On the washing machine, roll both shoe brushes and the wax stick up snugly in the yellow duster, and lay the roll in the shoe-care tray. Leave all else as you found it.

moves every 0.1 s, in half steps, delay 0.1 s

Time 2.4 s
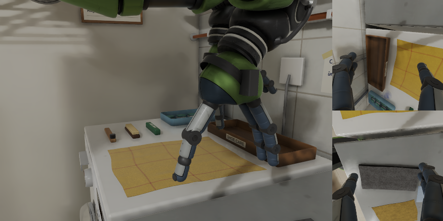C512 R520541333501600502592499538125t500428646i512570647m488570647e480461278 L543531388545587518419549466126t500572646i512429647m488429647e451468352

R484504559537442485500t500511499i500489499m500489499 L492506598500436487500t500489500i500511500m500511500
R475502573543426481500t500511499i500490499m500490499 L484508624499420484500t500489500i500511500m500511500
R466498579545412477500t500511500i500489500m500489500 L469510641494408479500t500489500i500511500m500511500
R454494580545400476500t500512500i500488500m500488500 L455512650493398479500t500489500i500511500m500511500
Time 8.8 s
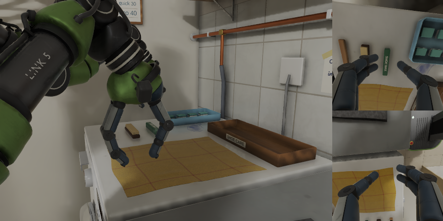C512 R486543350500600500407500464038t500472646i512527647m488526647e447532273 L483544471500600500593500536040t500529645i512472646m488472646e427513392

R499500497e508532524 Le507532512
Re508528520 L499498497e505526512
Re507522517 Le506522510
Re505518516 Le505518509
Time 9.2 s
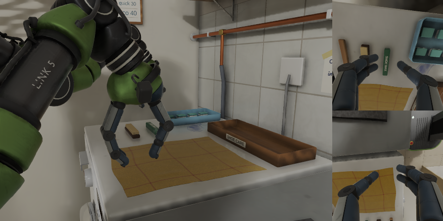C512 R486543350500600500407500464038t500472646i512527647m488526647e448537277 L483544471500600500593500536040t500529645i512472646m488472646e428518394

Re505516513 Le505514509
hold
Re503510508 Le502508505
hold
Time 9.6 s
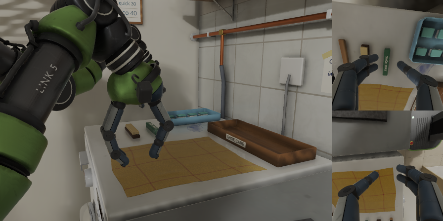C512 R486543350500600500407500464038t500472646i512527647m488526647e449540278 L483544471500600500593500536040t500529645i512472646m488472646e428520395

hold
hold
hold
L497518492
L495538487
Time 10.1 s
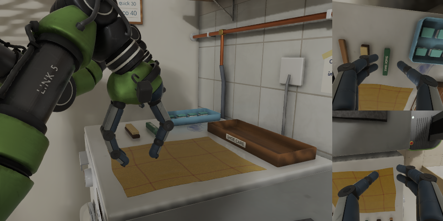C512 R486543350500600500407500464038t500472646i512527647m488526647e449540279 L483544471500600500593500536040t500529645i512472646m488472646e428521395

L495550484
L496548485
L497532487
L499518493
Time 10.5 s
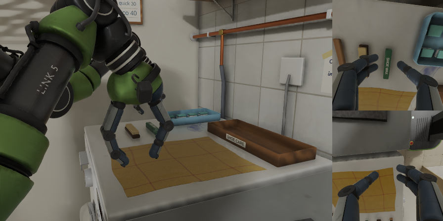C512 R486543350500600500407500464038t500472646i512527647m488526647e449540279 L483551469500600500593500536040t500529645i512472646m488472646e427525392

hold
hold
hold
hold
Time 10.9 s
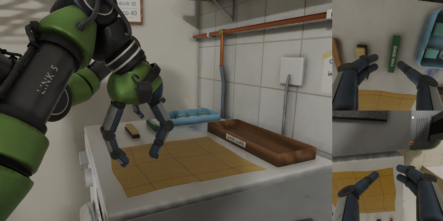C512 R486543350500600500407500464038t500472646i512527647m488526647e449540279 L483553469500600500593500536040t500529645i512472646m488472646e427526391

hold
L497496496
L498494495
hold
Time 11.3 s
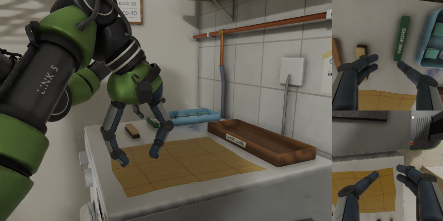C512 R486543350500600500407500464038t500472646i512527647m488526647e449540279 L483553469500600500593500536040t500529645i512472646m488472646e427526391

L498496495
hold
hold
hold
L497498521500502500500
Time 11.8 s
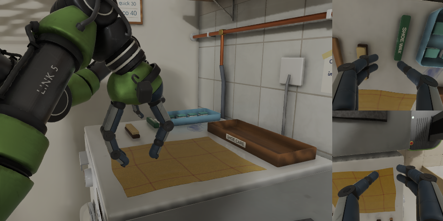C512 R486543350500600500407500464038t500472646i512527647m488526647e449540279 L483553469500600500593500536040t500529645i512472646m488472646e427526391

L495498547
L493496579500504500500
L492496594
L491496591501504498500
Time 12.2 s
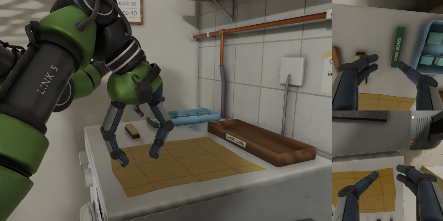C512 R486543350500600500407500464038t500472646i512527647m488526647e449540278 L482553479500600499594501535040t500529645i512472646m488472646e427517398

L491496573
L493494546
hold
hold
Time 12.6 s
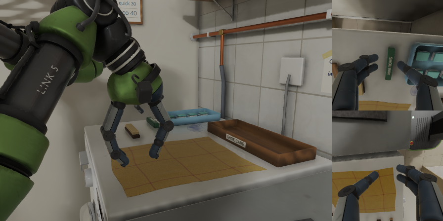C512 R486543350500600500407500464038t500472646i512527647m488526647e449540278 L481553489500600499594500534040t500529645i512472646m488472646e428507405

hold
hold
L499518493
L500536491502502501500
L500550491
